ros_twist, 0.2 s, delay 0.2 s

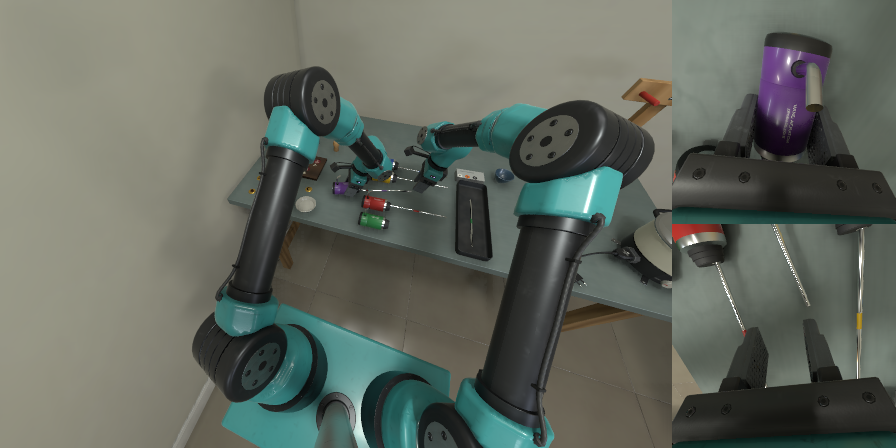R 694 -55 895, -4 24 -97, 100 5 -3, 38. L 649 198 827, -11 33 -94, 95 32 0, 49. Camera 37 25 1490, 53 20 -82, 35 -94 0

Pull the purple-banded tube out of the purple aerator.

right_twist: {linear: {x: 0.026, y: 0.045, z: -0.068}, angular: {x: 0.04, y: -0.02, z: 0.32}}
right_gripper: {position: 0.038}
left_twist: {linear: {x: 0.000, y: 0.000, z: 0.000}, angular: {x: 0.00, y: 0.00, z: 0.00}}
left_gripper: {position: 0.035}
